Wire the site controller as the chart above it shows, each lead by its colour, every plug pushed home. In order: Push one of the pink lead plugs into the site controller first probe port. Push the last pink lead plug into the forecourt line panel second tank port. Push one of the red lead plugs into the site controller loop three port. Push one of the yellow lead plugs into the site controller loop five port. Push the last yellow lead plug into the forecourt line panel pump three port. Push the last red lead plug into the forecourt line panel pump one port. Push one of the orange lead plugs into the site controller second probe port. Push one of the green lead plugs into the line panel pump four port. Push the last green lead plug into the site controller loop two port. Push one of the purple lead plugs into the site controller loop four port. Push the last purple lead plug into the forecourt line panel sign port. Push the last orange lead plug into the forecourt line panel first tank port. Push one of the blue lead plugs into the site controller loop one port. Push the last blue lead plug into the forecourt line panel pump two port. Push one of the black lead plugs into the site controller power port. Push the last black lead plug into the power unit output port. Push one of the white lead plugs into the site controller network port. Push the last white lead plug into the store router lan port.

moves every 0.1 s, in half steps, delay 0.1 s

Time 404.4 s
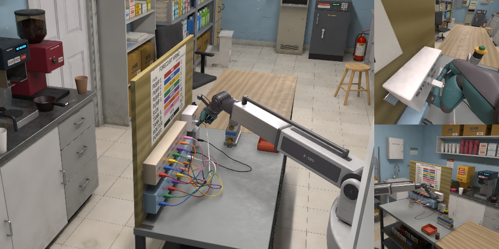C523 R517708742444583503521510597002t514531605i518564605m507533570r492529564l482531556e558669693

Ri500503500m500502509r500502510l500500507
Rt502500500m499502508l500501508
Ri500499500m499502507r499501506l500501506
Rm500501503l500502506
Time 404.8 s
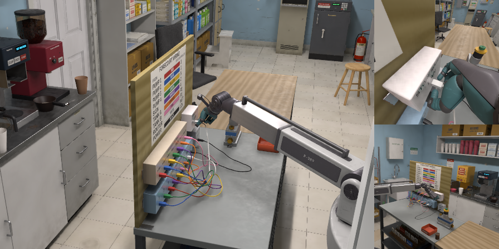C523 R517708742444583503521510597011t517527604i518569605m506535581r492530575l482531566e558669693

Rt501500500m500501503l500501502
Rm500501503l500501502
Rm500501504
Rm500501504
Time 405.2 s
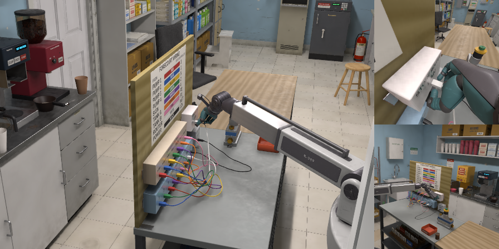C523 R517708742444583503521510597011t517527604i518569605m507536585r491531578l482532570e558669693

hold
Rm499501503
hold
R507490497
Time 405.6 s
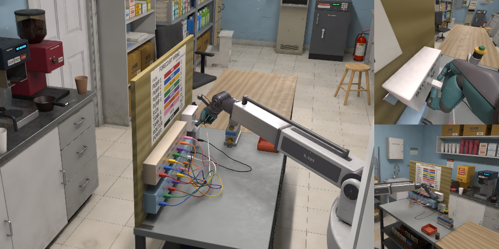C523 R517708742444583503521510597011t518527604i518568605m506536587r491531578l482532570e558669693

R522474492
R539454490m500500499
R554440487
R557434483
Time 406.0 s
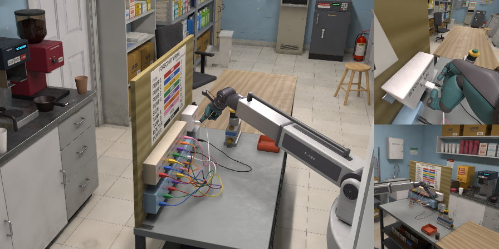C523 R525699740444583503521510597011t518527604i518569605m506537588r491531578l482532570e566661691

R553430482
R546434487
R537444489
R522464494
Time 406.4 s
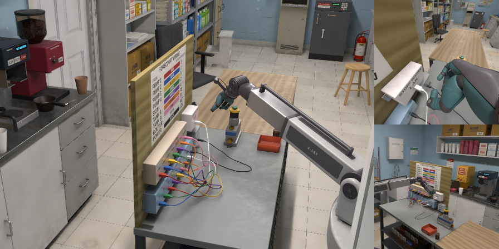C523 R536685736444583503521510597011t518527604i518569605m506537587r491531578l482532570e575649687

R509484498
R500498500
hold
hold
